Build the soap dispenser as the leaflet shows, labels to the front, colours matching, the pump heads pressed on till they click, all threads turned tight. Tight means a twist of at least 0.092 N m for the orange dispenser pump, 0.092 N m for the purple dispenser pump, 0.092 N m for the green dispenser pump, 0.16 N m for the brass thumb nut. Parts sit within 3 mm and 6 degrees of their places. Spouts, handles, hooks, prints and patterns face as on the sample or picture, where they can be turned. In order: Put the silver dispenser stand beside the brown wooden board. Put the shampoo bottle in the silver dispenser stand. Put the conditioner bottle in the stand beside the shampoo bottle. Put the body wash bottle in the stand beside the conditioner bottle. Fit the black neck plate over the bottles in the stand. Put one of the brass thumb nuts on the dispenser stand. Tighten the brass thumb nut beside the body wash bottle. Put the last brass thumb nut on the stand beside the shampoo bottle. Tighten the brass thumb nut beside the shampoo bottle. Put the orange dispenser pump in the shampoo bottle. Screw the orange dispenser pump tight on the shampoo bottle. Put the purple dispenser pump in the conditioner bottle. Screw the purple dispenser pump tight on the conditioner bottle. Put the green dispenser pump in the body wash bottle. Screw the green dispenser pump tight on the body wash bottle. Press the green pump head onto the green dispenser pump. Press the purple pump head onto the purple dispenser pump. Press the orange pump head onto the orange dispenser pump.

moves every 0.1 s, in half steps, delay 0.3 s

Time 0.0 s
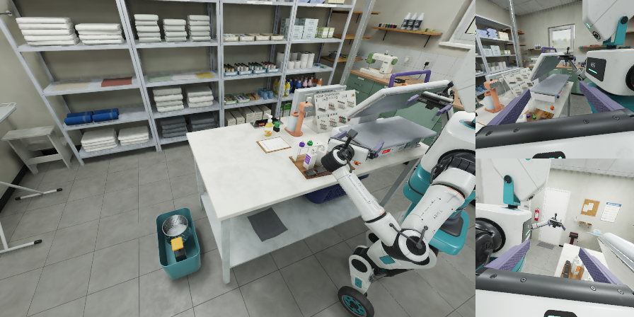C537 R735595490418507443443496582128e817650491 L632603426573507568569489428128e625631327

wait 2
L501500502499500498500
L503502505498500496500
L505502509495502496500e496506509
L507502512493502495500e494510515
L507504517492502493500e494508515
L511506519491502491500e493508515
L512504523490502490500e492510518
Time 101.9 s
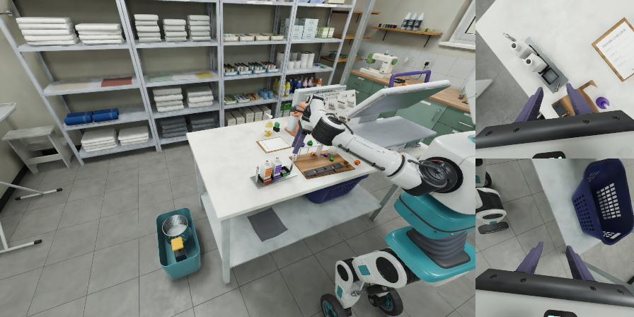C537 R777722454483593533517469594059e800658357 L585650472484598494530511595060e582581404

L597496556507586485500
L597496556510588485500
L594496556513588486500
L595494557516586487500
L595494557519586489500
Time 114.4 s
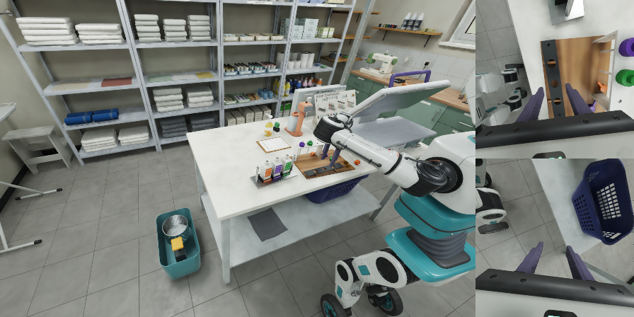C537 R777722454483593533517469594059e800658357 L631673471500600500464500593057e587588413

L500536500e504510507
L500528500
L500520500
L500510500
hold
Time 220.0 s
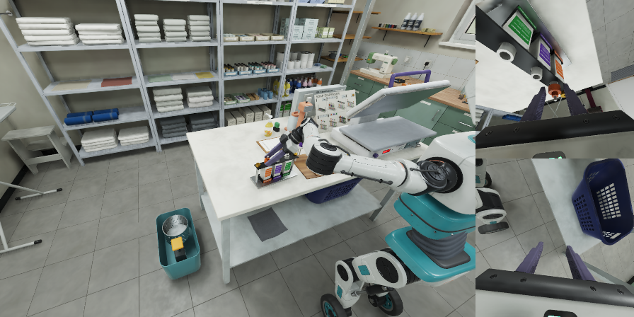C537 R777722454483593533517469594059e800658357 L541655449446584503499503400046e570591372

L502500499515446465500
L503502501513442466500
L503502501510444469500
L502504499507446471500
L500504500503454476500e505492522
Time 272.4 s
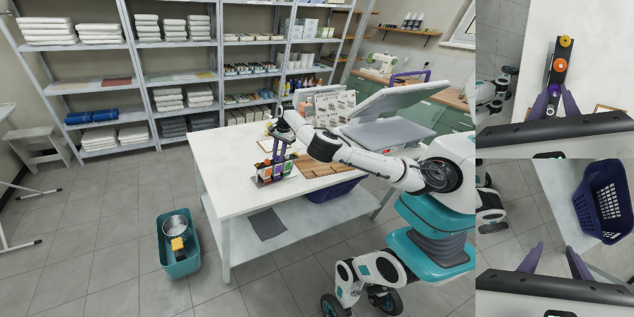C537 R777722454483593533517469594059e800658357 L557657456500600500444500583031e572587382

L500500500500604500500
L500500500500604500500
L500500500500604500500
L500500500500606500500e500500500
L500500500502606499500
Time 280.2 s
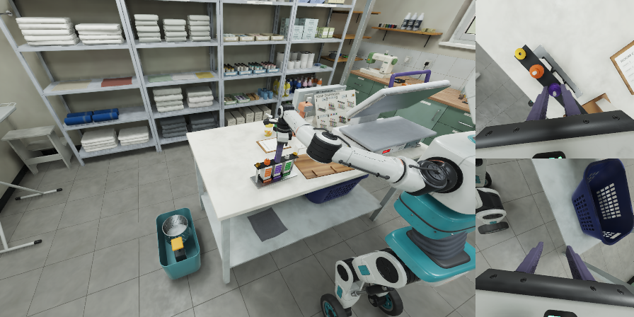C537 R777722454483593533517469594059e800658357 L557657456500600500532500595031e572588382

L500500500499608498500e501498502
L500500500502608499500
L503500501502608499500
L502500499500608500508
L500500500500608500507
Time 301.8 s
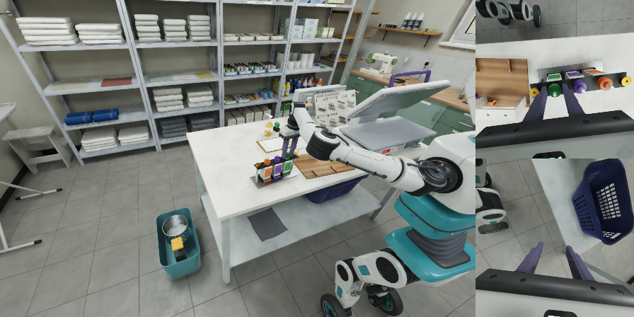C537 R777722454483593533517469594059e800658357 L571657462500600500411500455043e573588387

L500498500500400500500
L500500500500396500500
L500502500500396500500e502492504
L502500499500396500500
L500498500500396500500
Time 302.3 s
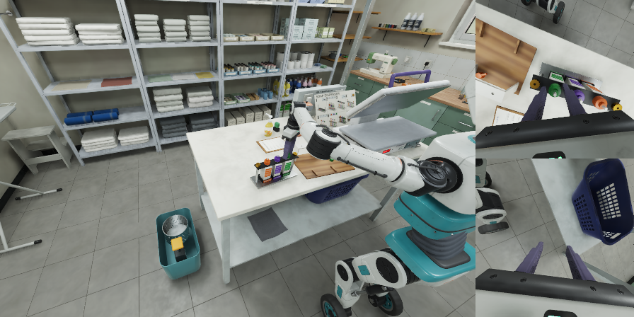C537 R777722454483593533517469594059e800658357 L571656462500600500464500407043e573587387

L500500500500396500500
L500500500502396499500
L500500500502396499500e501492502
L500500500500396500500
L500500500500396500500
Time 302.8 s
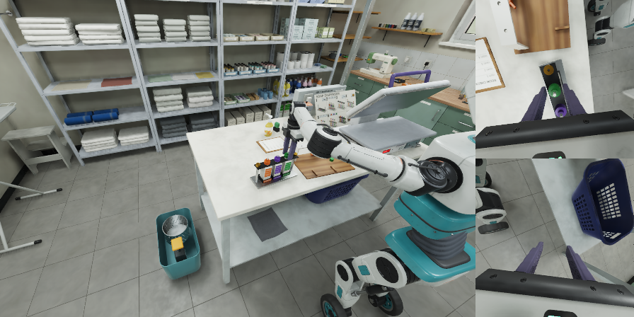C537 R777722454483593533517469594059e800658357 L571657462500600500551500414043e574586387

L500500500500396500500
L500500500500396500500
L500500500500396500500e503490501
L500500500500396500500
L500500500500396500500
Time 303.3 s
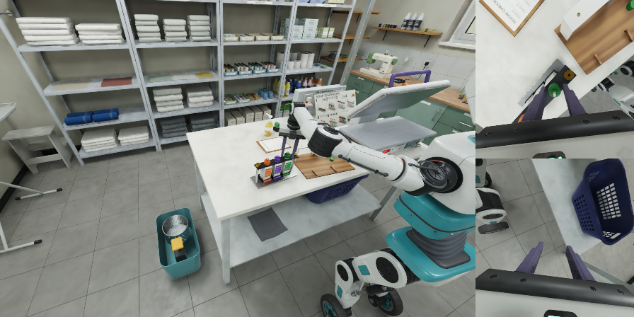C537 R777722454483593533517469594059e800658357 L571657462500600500600500496043e574585387

L500500500500396500500
L500500500500396500500e503490501
L500500500500404500500
L500500500500440500500
L500500500
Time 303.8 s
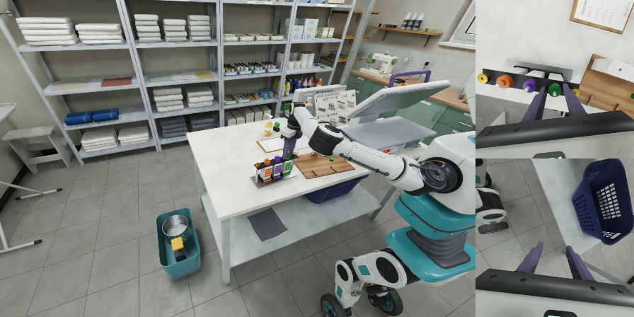C537 R777722454483593533517469594059e800658357 L571657462500600500548500588043e574583387

hold
L500500500500500500487
L500500500
hold
hold
hold
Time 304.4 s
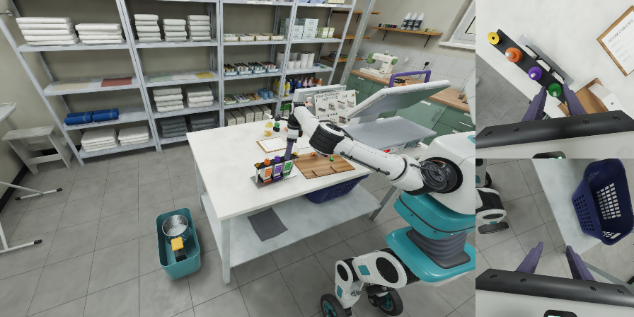C537 R777722454483593533517469594059e800658357 L571656462500600500523500597043e575582387

L500500500500500500497
hold
L500500500500500500496
L500500500500508500508
L500500500500546500500
L500500500500584500500
L500500500500600500500
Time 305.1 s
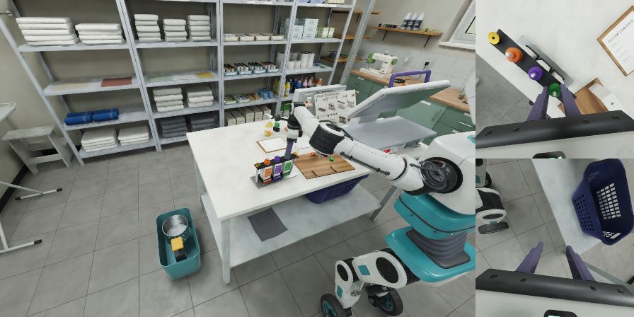C537 R777722454483593533517469594059e800658357 L571656462500600500526500597030e575582387

L500500500500604500500e499502498
L500500500500604500500
L500500500500604500500
L500500500500604500500
L500500500500604500500
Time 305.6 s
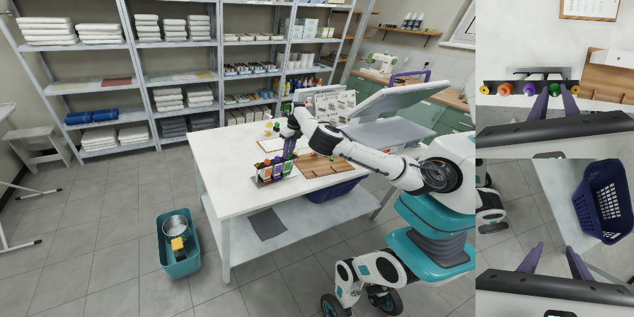C537 R777722454483593533517470594059e800658357 L571657462500600500592500539031e574584388

L500500500500604500500e500500500
L500500500500604500500
L500500500500604500500
L500500500500604500500
L500500500500604500500e500500500
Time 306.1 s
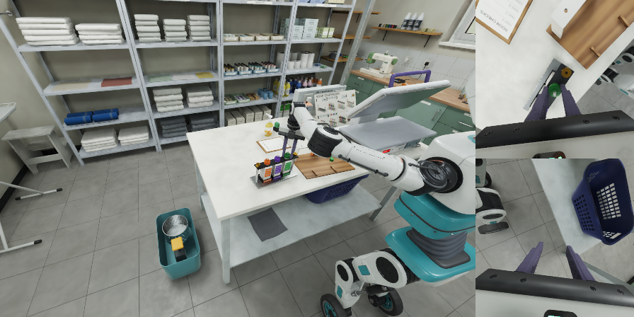C537 R777722454483593533517469594059e800658357 L571657462500600500582500443031e574585388

L500500500500604500500
L501500502499604498500
L500502500499604498500
L500500500500604500500
L502500499500604500500e499502498
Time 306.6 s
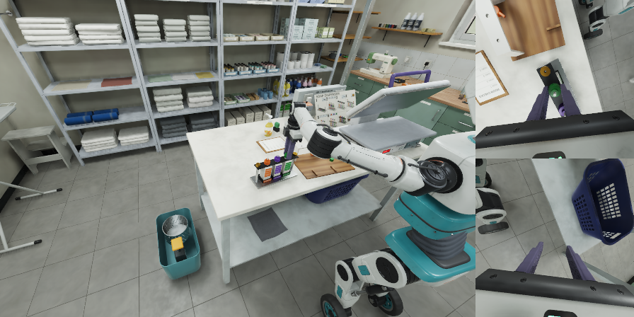C537 R777722454483593533517469594059e800658357 L571657462500600500496500400031e574587387

L502500499500604500500
L500500500500596500500
L500500500500560500500
hold
hold
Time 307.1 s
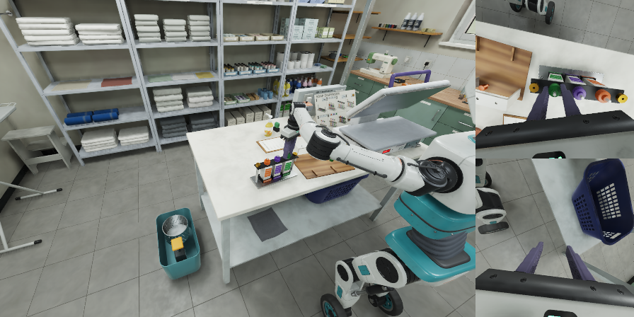C537 R777722454483593533517470594059e800658357 L571657462500600500412500452031e573588387

L500500500500500500500
L500500500500500500512
hold
hold
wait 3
L500500500500494500500
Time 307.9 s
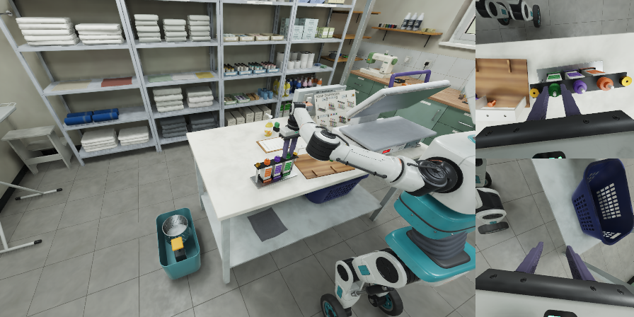C537 R777722454483593533517469594059e800658357 L571657462500600500411500455043e573588387

L500500500500456500500e502492499
L500500500500416500500
L500498500500400500500
L500500500500396500500
L500500500500396500500e502492499
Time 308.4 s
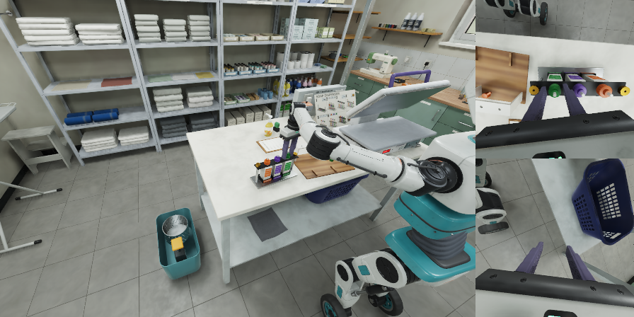C537 R777722454483593533517469594059e800658357 L571657462500600500430500428043e573587387

L500500500500396500500
L501500502502396499500
L500500500502396499500
L500500500500396500500
L500500500500396500500e503490501
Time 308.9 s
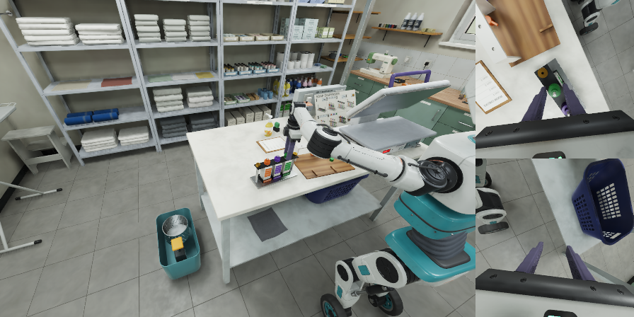C537 R777722454483593533517469594059e800658357 L571657463500600500523500403043e574586387

L500500500500398500500
L500498500500398500500
L500500500500396500500
L500500500500396500500
L500500500500396500500e502490499
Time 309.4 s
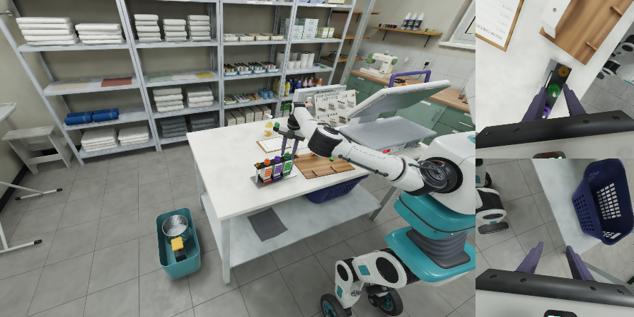C537 R777722454483593533517469594059e800658357 L571657463500600500597500476043e574585388

L500500500500396500500
L500500500500396500500
L500502500500396500500
L500500500500396500500
L500500500500404500500e503490501
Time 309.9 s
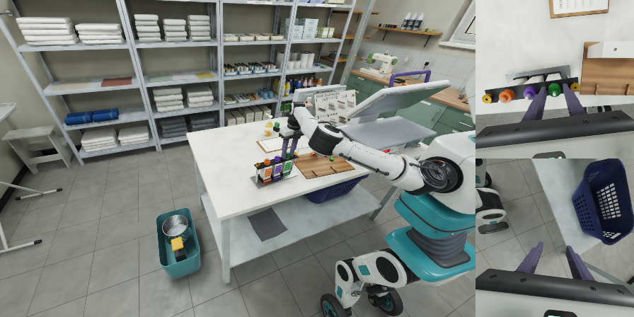C537 R777722454483593533517470594059e800658357 L571657462500600500573500569043e574584388

L500500500500440500500
hold
hold
L500500500500500500487
hold
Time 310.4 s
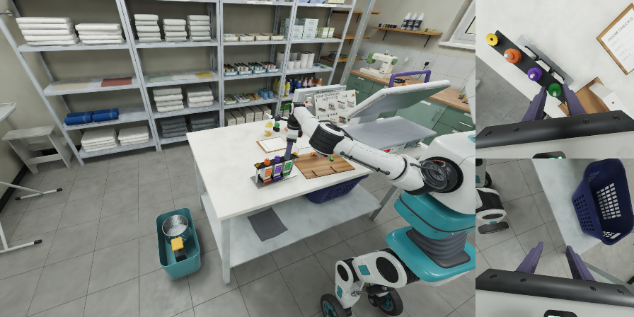C537 R777722454483593533517469594059e800658357 L571657462500600500524500597043e575582388

hold
hold
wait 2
L500500500500508500500
L500500500500546500500
L500500500500584500500
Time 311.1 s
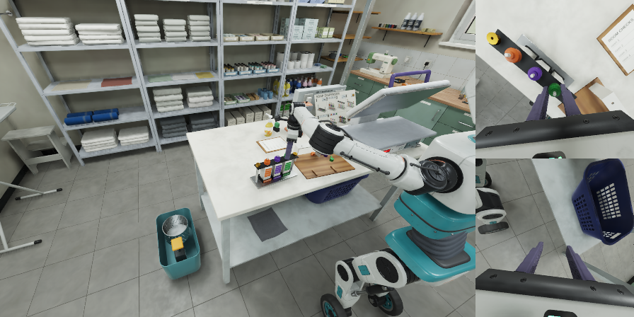C537 R777722454483593533517469594059e800658357 L571657462500600500524500597031e575582388

L500500500500600500500
L500500500500604500500
L500500500500604500500e500502500
L500500500500604500500
L500500500500604500500
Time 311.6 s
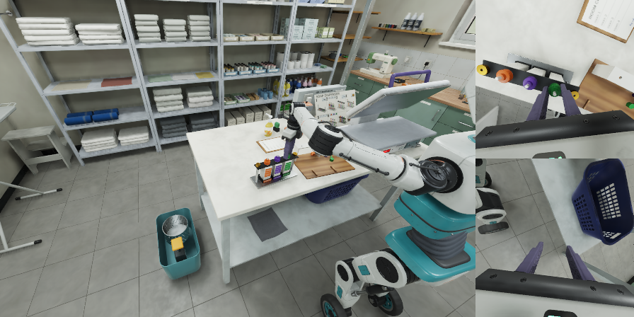C537 R777722454483593533517469594059e800658357 L571657462500600500583500555031e574584388

L500500500502604499500
L500500500502604499500e499500498
L500500500500604500500
L501500502500604500500
L500500500500604500500
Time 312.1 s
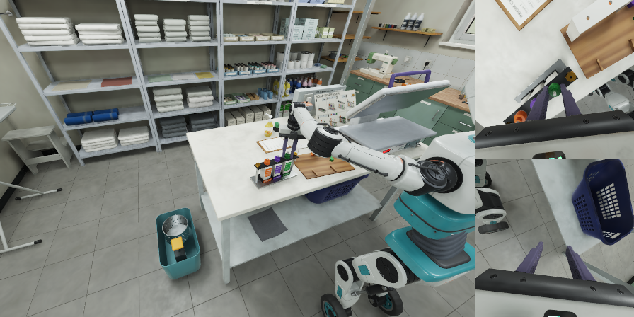C537 R777722454483593533517469594059e800658357 L571657462500600500595500469031e574585387

L500500500500604500500
L500500500500604500500e500500500
L500500500500604500500
L500500500500604500500
L500500500500604500500
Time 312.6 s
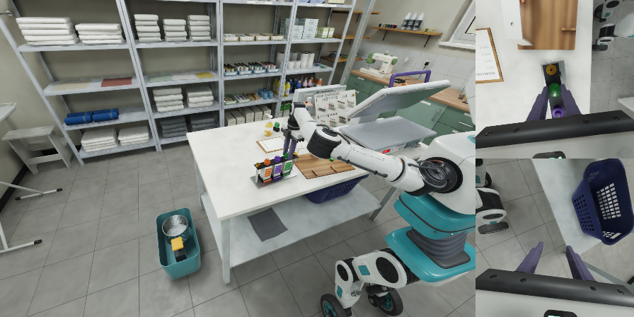C537 R777722454483593533517469594059e800658357 L571657462500600500525500403031e574587387

L500500500500604500500
L500500500500604500500e500498500
L500500500500598500500
L502500499500560500500
L502500499500520500500
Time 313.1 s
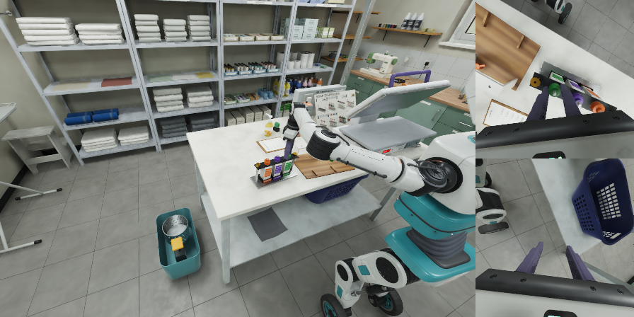C537 R777722454483593533517469594059e800658357 L571657462500600500432500427031e573588387

hold
hold
L500500500500500500511
hold
hold
hold
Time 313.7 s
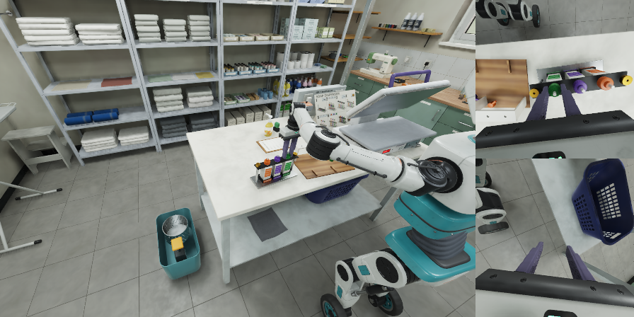C537 R777722454483593533517469594059e800658357 L571657462500600500410500456031e573588387

L500500500500492500500
L500500500500456500500
L500500500500416500500
L500500500500400500500
L500500500500396500500e502492499
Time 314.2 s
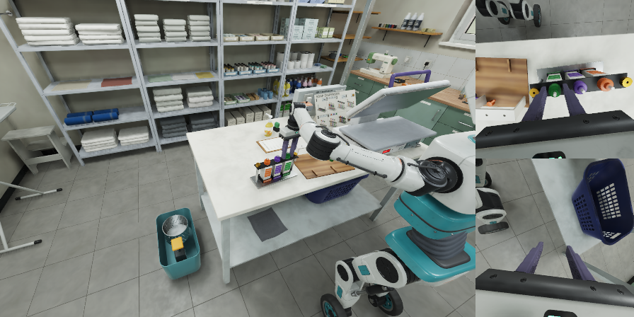C537 R777722454483593533517469594059e800658357 L571657462500600500418500443042e573588387

L500500500500396500500
L501498502500396500500
L500500500500396500500
L500500500502396499500e501492497
L500500500502396499500
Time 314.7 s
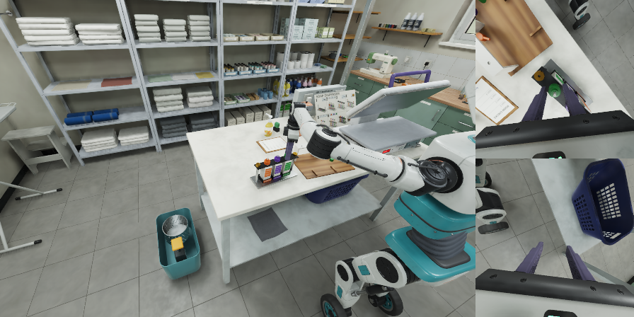C537 R777722454483593533517469594059e800658357 L571657462500600500502500400042e574587388

L500500500500396500500
L499500498500396500500
L500500500500396500500
L500500500500396500500e503490501
L500500500500396500500
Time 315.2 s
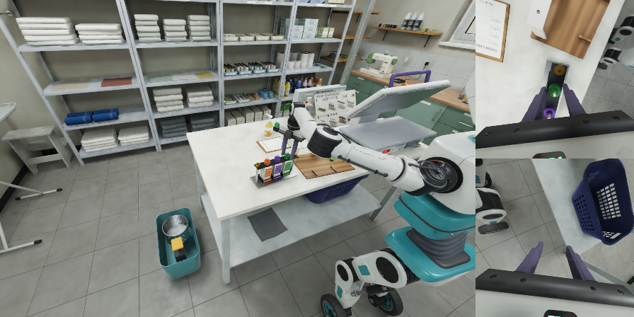C537 R777722454483593533517469594059e800658357 L571657462500600500585500448042e574586387

L500498500500396500500
L500500500500396500500
L500502500500394500500
L500500500500396500500e503490501
L500500500500396500500
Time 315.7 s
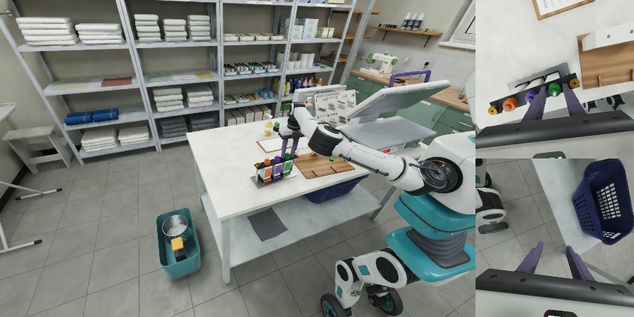C537 R777722454483593533517469594059e800658357 L571657462500600500585500553042e574584388

L500498500501402502500
L500500500500440500500
hold
L500500500500498500500
L500500500500500500487
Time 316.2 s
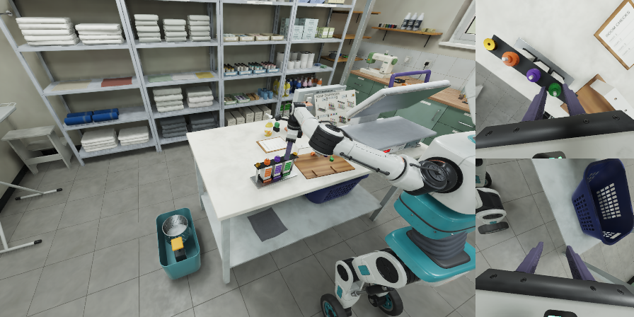C537 R777722454483593533517469594059e800658357 L571657462500600500525500597042e574583387

L500500500
hold
hold
L500500500500508500500
L500500500500546500500
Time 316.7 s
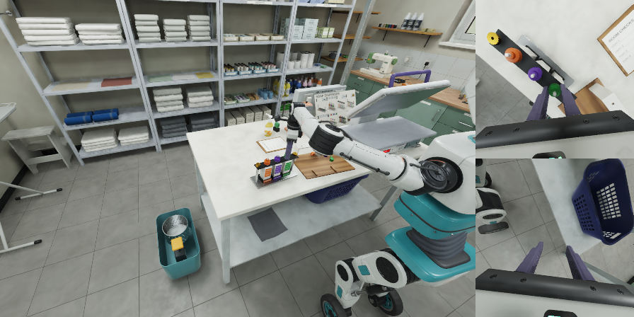C537 R777722454483593533517469594059e800658357 L571657462500600500524500597031e574583388

L500500500500586500500
L500500500500604500500e500500500
L500502500500608500500
L500500500500608500500
L500502500500608500500
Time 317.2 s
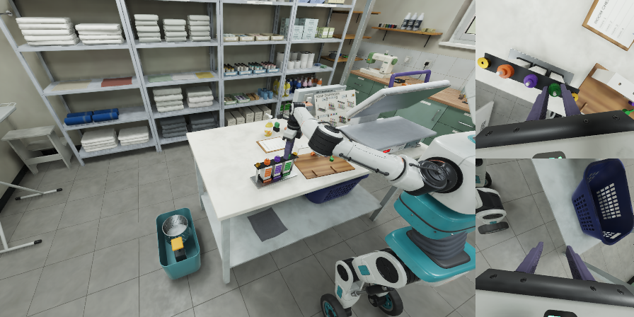C537 R777722454483593533517469594059e800658357 L571657462500600500571500571031e574584388

L500502500500608500500
L500500500500608500500e500500496
L500500500500610500500
L501500502500610500500
L500500500500608500500
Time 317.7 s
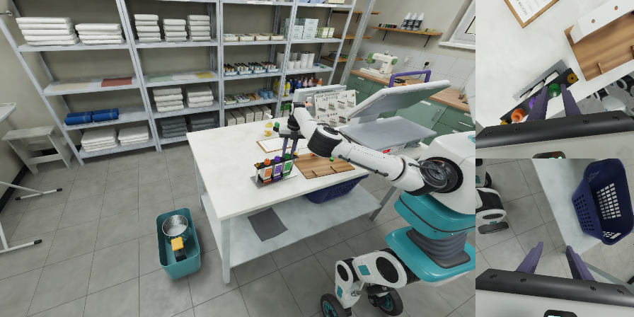C537 R777722454483593533517469594059e800658357 L571657462500600500597500476032e574585387

L500500500500608500500
L500502500500608500500e500500500
L500502500500608500500
L500500500500608500500
L500500500500608500500
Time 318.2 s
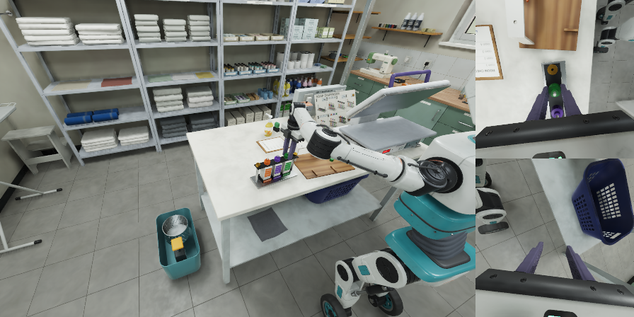C537 R777722454483593533517469594059e800658357 L571657462500600500529500404032e574587387

L500500500500608500500
L500500500500602500500e501496502
L500500500500564500500
hold
hold
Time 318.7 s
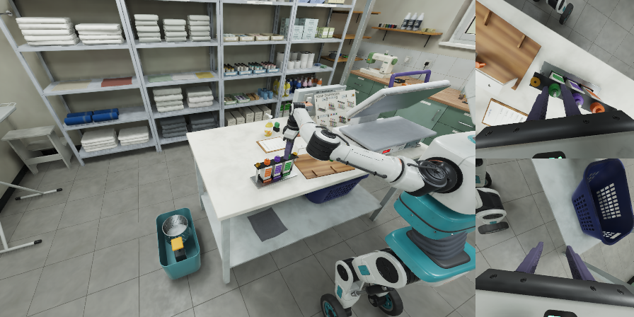C537 R777722454483593533517469594059e800658357 L571657462500600500434500424032e573588387

L500500500500502500494
hold
hold
hold
L500500500500502500500
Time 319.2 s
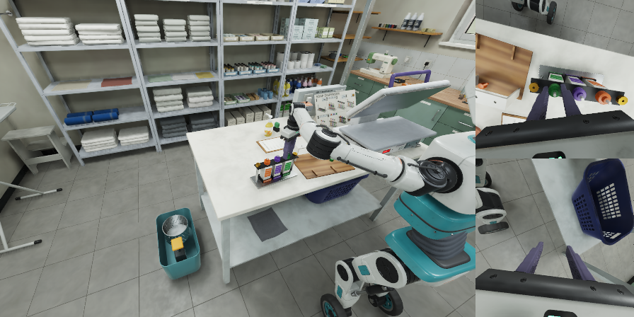C537 R777722454483593533517469594059e800658357 L571657462500600500427500431031e573587387

L500500500500512500500
L500500500500524500500
L500500500500520500500
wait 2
L501500502501502502512
hold
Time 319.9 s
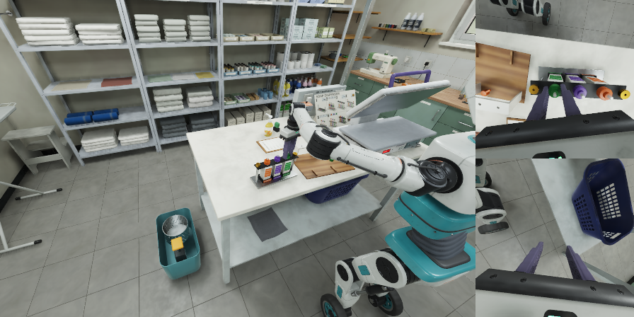C537 R777722454483593533517469594059e800658357 L571657462500600500420500439030e573588387

L500500500500502500500
hold
hold
hold
hold
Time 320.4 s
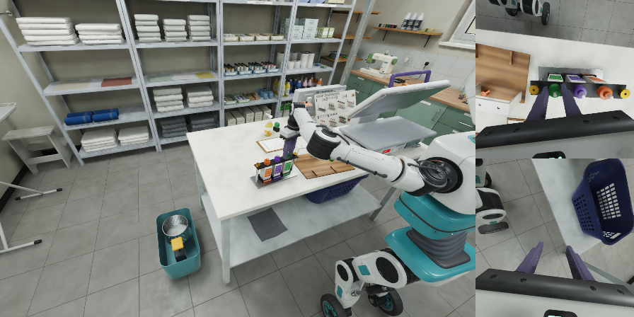C537 R777722454483593533517469594059e800658357 L571657462500600500420500440042e573587387

hold
L500488500
L500474500
L501458502500496500500
L504448503500490500497
L518446508498474501500
L535454515496456500500
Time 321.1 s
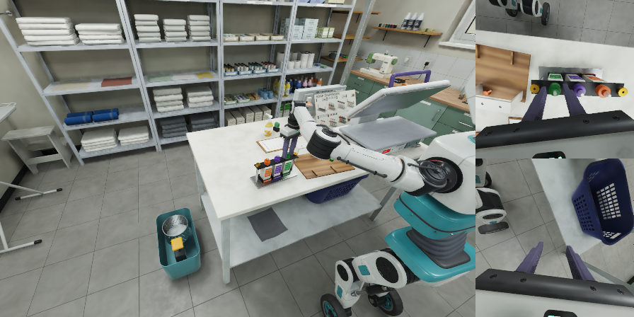C537 R777722454483593533517469594059e800658357 L571653462500600500420500440042e574586387

L561468528496438500500
L582484537494426501500
L594494542494420501500e536474558
L597498545495418503500
L600498545495418503500
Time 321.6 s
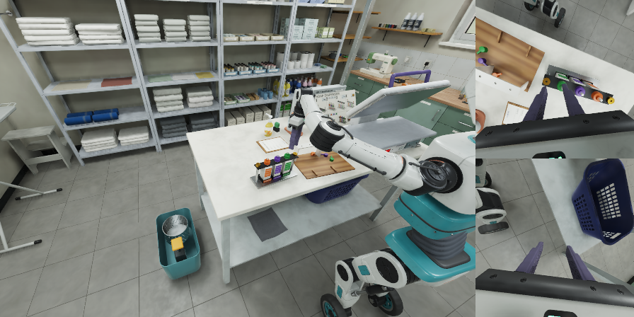C537 R777722454483593533517469594059e800658357 L584641468500600497457497410039e579580396

L600502545495420503500
L597508545496420505500
L595516544496418505500
L590532540494418506500e561500558
L585548538495418507500e563508557
